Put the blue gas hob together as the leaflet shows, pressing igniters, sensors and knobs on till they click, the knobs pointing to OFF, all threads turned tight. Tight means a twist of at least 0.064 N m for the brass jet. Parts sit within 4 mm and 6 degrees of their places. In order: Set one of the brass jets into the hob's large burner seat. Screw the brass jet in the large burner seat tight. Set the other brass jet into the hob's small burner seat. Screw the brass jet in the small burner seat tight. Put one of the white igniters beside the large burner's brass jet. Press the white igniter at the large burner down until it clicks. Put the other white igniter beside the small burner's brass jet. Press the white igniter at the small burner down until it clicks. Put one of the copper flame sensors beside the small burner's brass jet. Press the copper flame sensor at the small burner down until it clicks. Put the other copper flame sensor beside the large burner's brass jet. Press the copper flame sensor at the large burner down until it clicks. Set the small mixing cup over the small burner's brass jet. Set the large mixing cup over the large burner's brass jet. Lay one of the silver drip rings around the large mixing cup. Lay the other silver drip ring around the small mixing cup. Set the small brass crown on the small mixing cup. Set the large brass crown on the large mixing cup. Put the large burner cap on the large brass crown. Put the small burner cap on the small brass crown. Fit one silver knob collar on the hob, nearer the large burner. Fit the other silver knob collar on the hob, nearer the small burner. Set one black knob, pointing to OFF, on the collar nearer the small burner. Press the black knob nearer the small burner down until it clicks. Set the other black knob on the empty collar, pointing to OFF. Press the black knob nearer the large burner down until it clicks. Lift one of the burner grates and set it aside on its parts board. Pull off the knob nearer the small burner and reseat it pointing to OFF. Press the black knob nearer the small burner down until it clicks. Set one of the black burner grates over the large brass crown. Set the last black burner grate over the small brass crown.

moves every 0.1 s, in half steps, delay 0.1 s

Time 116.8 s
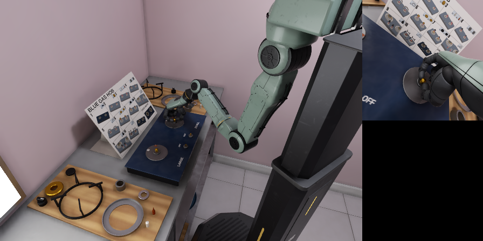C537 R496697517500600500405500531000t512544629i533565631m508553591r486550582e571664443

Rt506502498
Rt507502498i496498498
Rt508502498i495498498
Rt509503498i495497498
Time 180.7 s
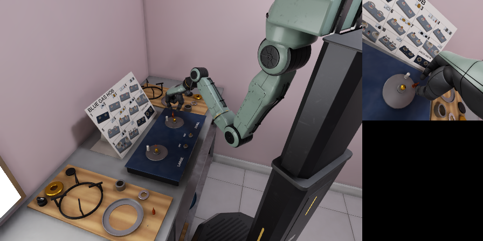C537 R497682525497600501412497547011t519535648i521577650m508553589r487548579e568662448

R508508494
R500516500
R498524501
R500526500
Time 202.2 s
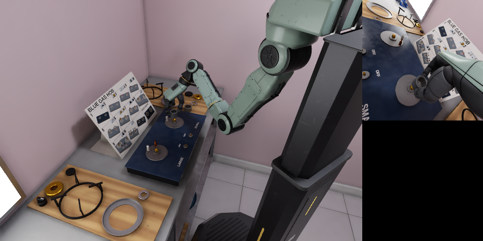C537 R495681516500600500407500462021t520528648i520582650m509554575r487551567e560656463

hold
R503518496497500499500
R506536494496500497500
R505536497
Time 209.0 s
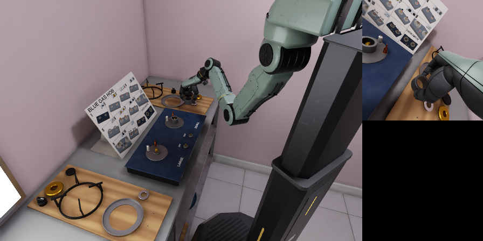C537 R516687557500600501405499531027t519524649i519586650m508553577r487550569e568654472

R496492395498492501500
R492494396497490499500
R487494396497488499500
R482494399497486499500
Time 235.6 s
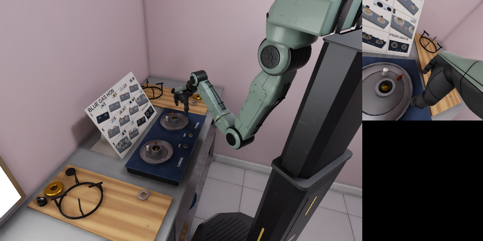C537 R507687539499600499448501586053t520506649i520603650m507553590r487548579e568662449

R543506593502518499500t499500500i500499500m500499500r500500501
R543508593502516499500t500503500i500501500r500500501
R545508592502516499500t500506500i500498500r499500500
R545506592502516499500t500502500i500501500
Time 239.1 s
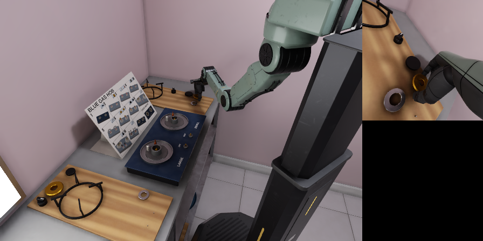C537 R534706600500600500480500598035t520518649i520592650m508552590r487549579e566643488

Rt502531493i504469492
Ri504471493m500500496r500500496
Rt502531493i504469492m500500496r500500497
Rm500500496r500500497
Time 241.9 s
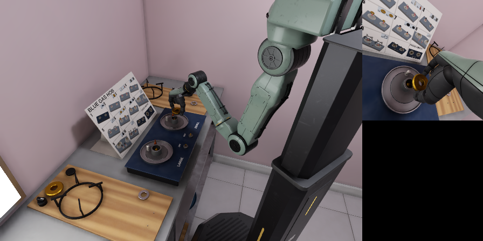C537 R498679518500600501434499575032t519520649i520590650m508554576r486552567e570664440

hold
R493516495499498498500
R486532487
R492532489
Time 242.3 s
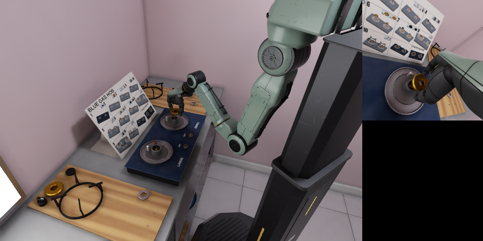C537 R497681518500600501433500574032t519520649i520590650m508554576r486552567e570664440

R498524496
R498512501500500500500
R496502500
R495502498
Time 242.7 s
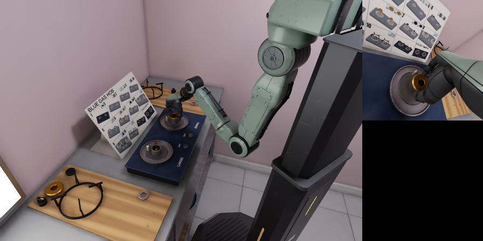C537 R496686516501600501433500574032t519520649i520590650m508554576r486552567e571664438

R495502496
R500502496
R504500495
R505500497
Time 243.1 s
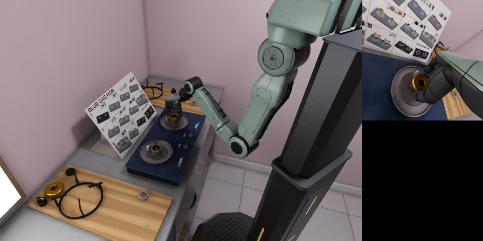C537 R495687515501600501433500574032t519520649i520590650m508554576r486552567e571665437

R505500502
R503500505
R500500504
R498502501
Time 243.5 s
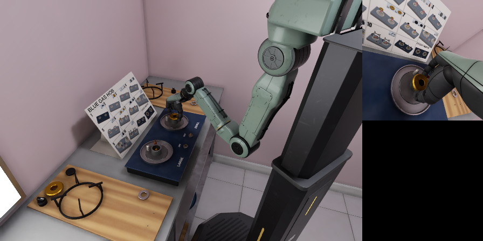C537 R496687516501600501433500574032t519520649i520590650m508554576r486552567e571665437

R497506499
hold
Rt504531493
hold
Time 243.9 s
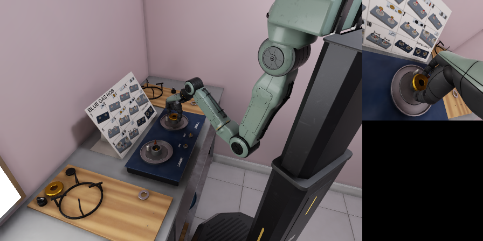C537 R496688516501600501433500574032t519520649i520590650m508554576r486552567e571664437

hold
R500502500t502516498i502484498
Rt499500500i500499500
Rt499500500i500501500
Rt500499500
Ri500501500
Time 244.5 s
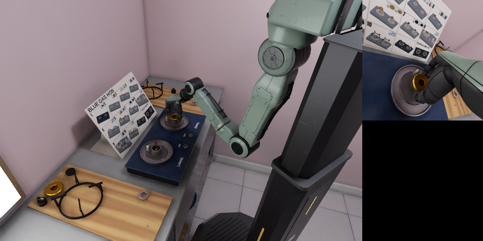C537 R496688516501600501433500574036t519518649i520592650m508554576r486552567e571665437

R500496500t500499500
R500474500t500495500i500504500m500500501r500500501
R496450497502498499500t500497500i500503500m500499504r500498504
R475444479504490498500t500496500i500506500m500499506r500498506
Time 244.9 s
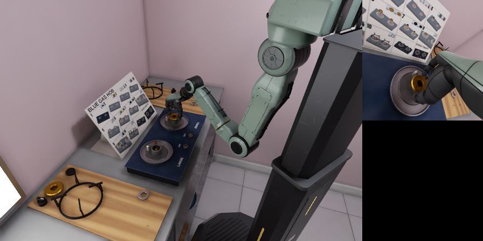C537 R496684516501600501433500574039t519516649i519595650m508554577r486552568e571664438

R452452458503482496500t500495500i500507500m500500507r500499506
R433464443504476495500t500492500i500509500m500500507r500499506
R424476434506472494500t500492500i500508500m500500506r500499506
R419480430506472494500m500499505r500498505
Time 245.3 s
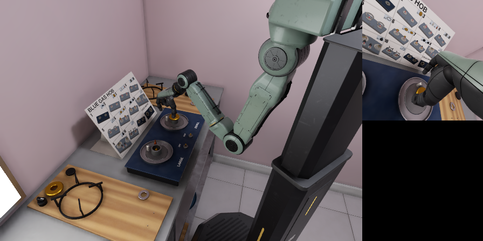C537 R484674506503600505423499563050t520509649i519603650m508553585r486550575e565663441

R421480429506472494500
R421480429507470496500
R421480429505470497500
R419480430505472497500
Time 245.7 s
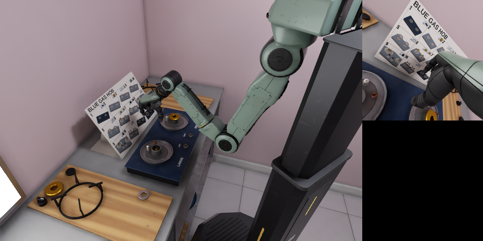C537 R466670490506599512410500544055t519505649i519607650m508552589r486548579e556661441

R419480430506474499500
R421480429507476501500
R421480429507476501500
R423480428508474498500
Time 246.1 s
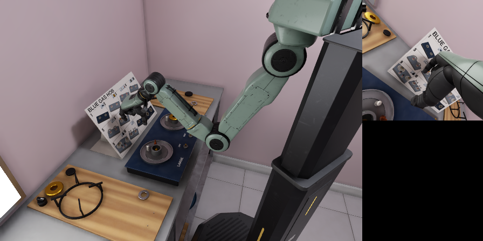C537 R446665472505598520403500524055t519505649i519607650m508552589r486548579e541657438

R421480429508474498500
R422480431507478501500
R422480431507478501500
R424480430508478502500
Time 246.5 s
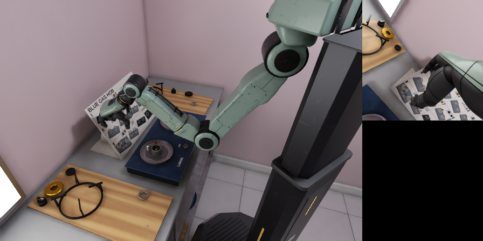C537 R428660457502596527400501505055t519505649i519607650m508552589r486548579e528651434

R424480430508480502500
R422480431508480502500
R422480431506480503500
R422480431506480503500
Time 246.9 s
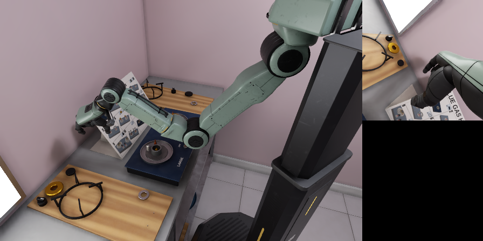C537 R410656441497594533401500490055t519505649i519607650m508552589r486548579e516643428

R422480431508482502500
R422480431508482502500
R422480431507484505500
R423480432507484505500
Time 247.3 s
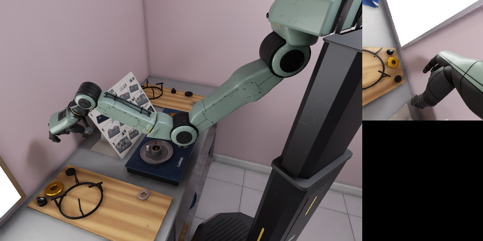C537 R392651425491592539403501476055t519505649i519607650m508552589r486548579e504631421

R425480432507484505500
R427480437507484505500
R432484441505484504500
R450498458503488505500
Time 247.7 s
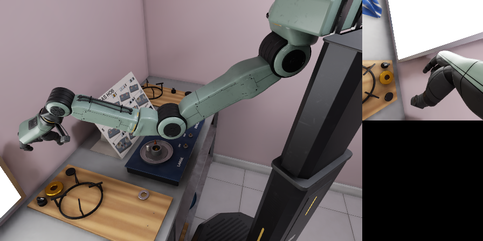C537 R376647410485589543406501465055t519505649i519607650m508552589r486548579e494615413

R473516478502494504500
R490520494
R498508501
hold
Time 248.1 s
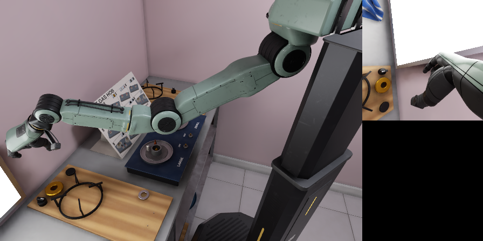C537 R372650407483589543407500462055t519505649i519607650m508552589r486548579e492612412

hold
hold
R500504500
R500514500e500516500
R501526502e500530500
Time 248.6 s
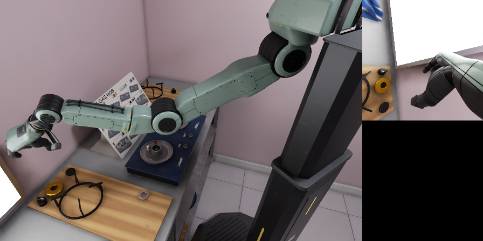C537 R372650407482589543407500462055t519505649i519607650m508552589r486548579e492612412

R501536502e500538500
R500544500e500540500
R500554500e502544499
R500548500e502544499
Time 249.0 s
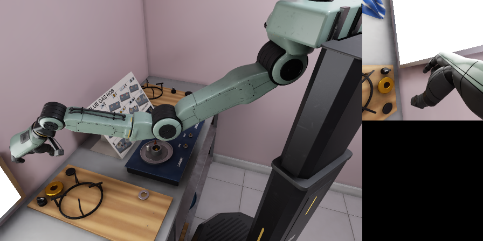C537 R372658407482589543407500462055t519505649i519607650m508552589r486548579e492620412

R500542500e500542500
R500540500e500542500
R500540500e500544500
R500540500e500544500
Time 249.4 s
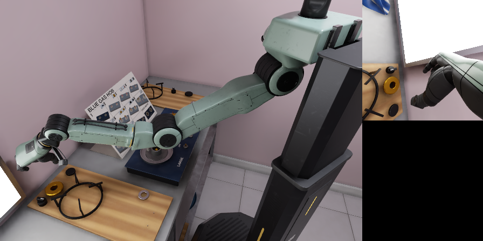C537 R372670407482589543407500462055t519505649i519607650m508552589r486548579e492632412

R500544500e500544500
R500544500e500544500
R501542502e500544500
R501542502e502544499
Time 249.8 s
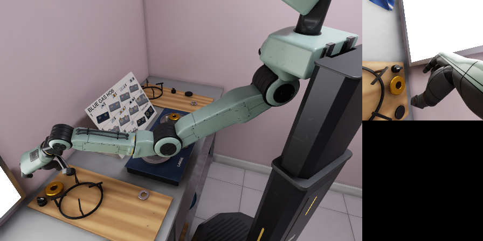C537 R372680407482589543407500462055t519505649i519607650m508552589r486548579e492642412

R502542499e502544499
R502540499e500542500
R500540500e500540500
R500538500e500540500
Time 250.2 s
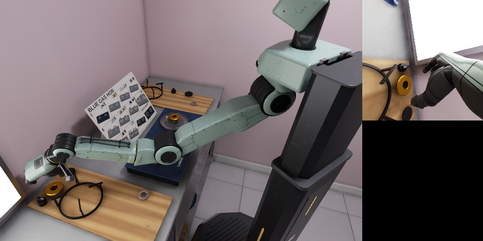C537 R372688407482589543407500462055t519505649i519607650m508552589r486548579e492649412

R500530500e500540500
R500520500e500530500
hold
hold
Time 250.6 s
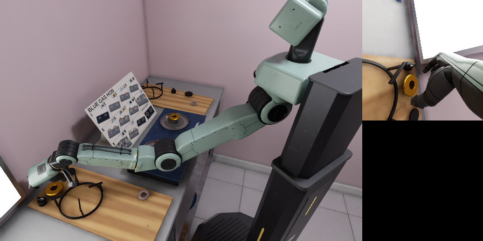C537 R372695407482589543407500462055t519505649i519607650m508552589r486548579e492658412

hold
hold
hold
R499518503
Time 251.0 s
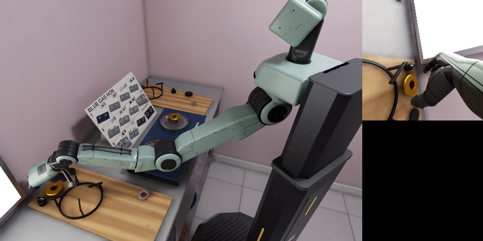C537 R372695407482589543407500462055t519505649i519607650m508552589r486548579e492657412

R498534505
R499540507
R499536507
R498532508
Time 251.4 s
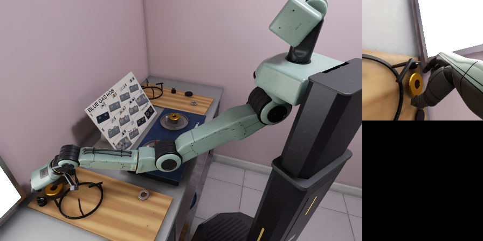C537 R372703409483589543407500462055t519505649i519607650m508552589r486548579e493659413

R498526508
R500514504
hold
hold
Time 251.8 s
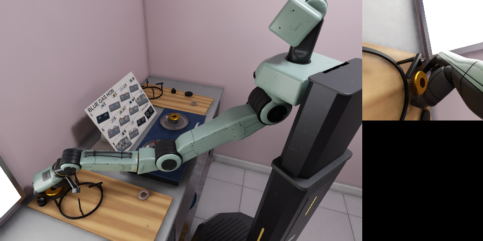C537 R371706410482589543407500462055t519505649i519607650m508552589r486548579e493659413

Rt500502500i500498500
Rt500505500i500495500
hold
Rt500504500i500495500
Rt500504500i500495500
Rt500504500i500495500
Rt500504500i500499500
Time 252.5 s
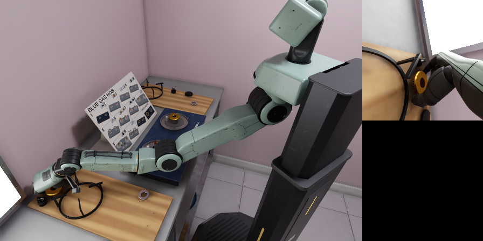C537 R371706410482589543407500462046t519511649i519600650m508552589r486548579e493659413

Rt501500500i500499500
Rt501511499i501488499m500500499r500500499
Rt501523497i502476497m500500496r500500496
Rt502531495i504469495
Rm500500496r500500496
Rt503533494i504468494m500500496r500500497
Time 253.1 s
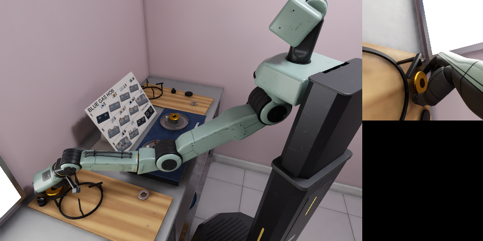C537 R372706410482589543407500462042t519513648i519597650m508552586r486548576e493659413

Rm500500496r500501497
R500500500502500499500m500500496r500501497
hold
Rm500500496r500501497
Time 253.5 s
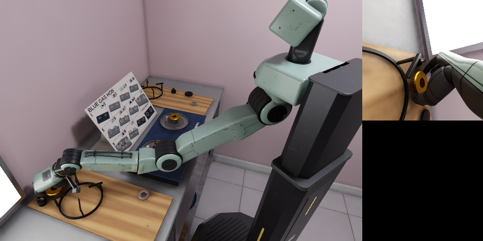C537 R371706410483588544407500462042t520514649i520597650m508552581r486549572e493659413

hold
R500494500m500501497r500501497e500492500
R500480500e500480500
R500464500e500466500
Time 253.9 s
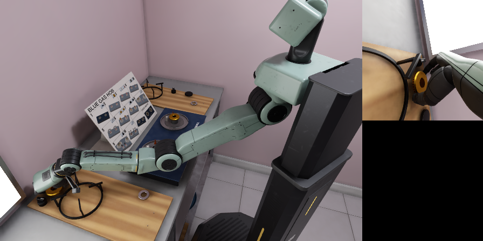C537 R371706410483588544407500462042t520514649i520597650m508553577r486550569e493657413

R500450500m500501499r500501499e500458500
R502444499e500458500
R502452499e500460500
R500458500e500460500
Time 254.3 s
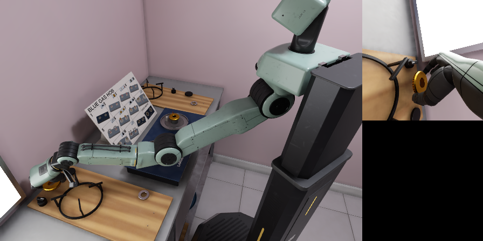C537 R371696410482588544407500462043t520514649i520597650m508554576r486551568e493650413

R500462500e500462500
R500464500e500464500
R503464501e502466499
R503460501e502464499
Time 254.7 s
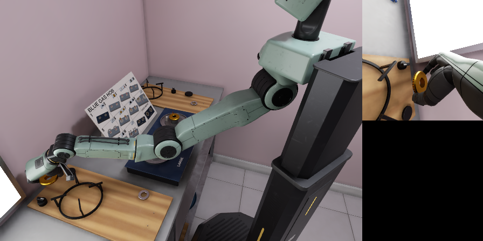C537 R371688410483588544407500462043t520514649i520597650m508554576r486551567e492641413

R500458500e500460500
R500462500e500462500
R500464500e500464500
R502466499e502466499
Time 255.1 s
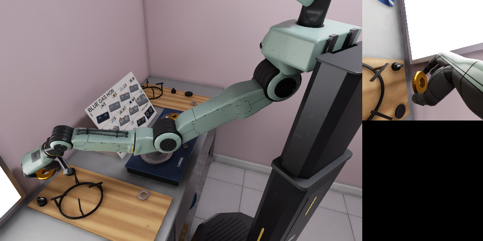C537 R371679410483588544407500462043t520514649i520597650m508554576r486551567e492633413

R502466499e502464499
R502476499e502468499
Re500482500
hold
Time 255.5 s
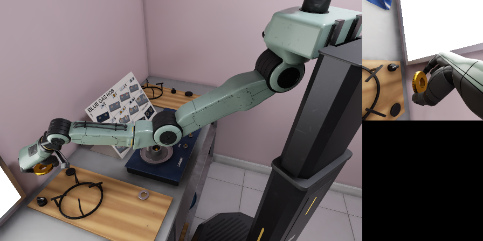C537 R372673409483588544407500462043t520514649i520597650m508554576r486551567e493625413

hold
hold
hold
R522496511501496502500
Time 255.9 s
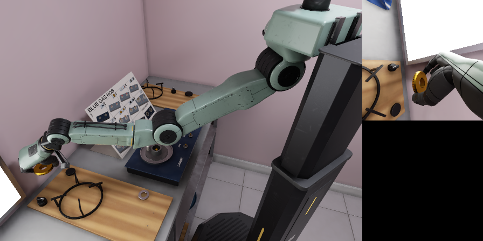C537 R371673409483588544407500462043t520514649i520597650m508554576r486551567e493625413

R543498520500492500500
R557502526498492501500
R563500529498490501500
R569502531500488500500
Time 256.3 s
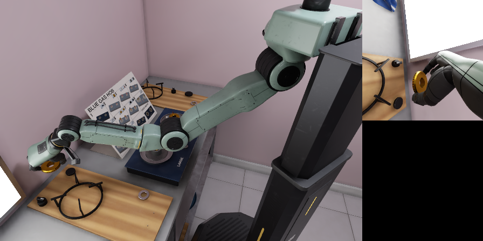C537 R381673414479588542410499457043t520514649i520597650m508554576r486551567e503641418

R575502534502486499500
R583504537501484497500
R591504542499486498500
R594502545499486498500
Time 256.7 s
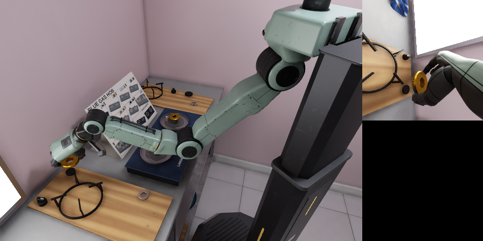C537 R395674420475588540414499448043t520514649i520597650m508554576r486551567e514652422

R596504544501484497500
R596504544501484497500
R594504545501486497500
R594504545501486497500
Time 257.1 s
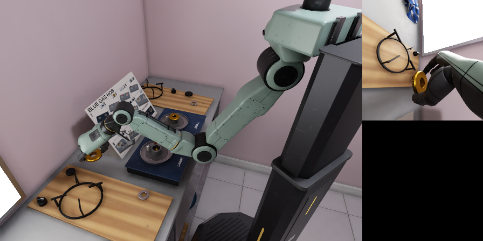C537 R419675431469588536422499437043t520514649i520597650m508554576r486551567e534666430

R596504544499486498500
R595504542499488498500
R593506543501488497500
R594506545501488497500
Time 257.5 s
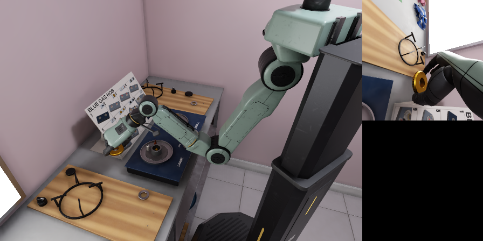C537 R440676441465588533429499429043t520514649i520597650m508554576r486551567e550672433

R594504545501490497500
R596504544501492497500
R593504543499492498500
R587504540499492498500
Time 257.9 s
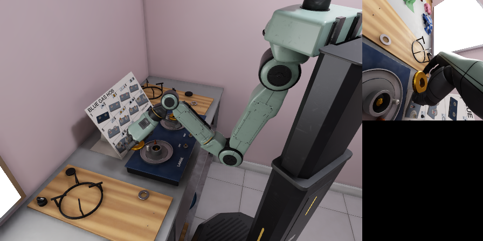C537 R461677450463588530435499424043t520514649i520597650m508554576r486551567e564676434

R570504533501494497500
R551502523
R526502511
R509500504501500497500
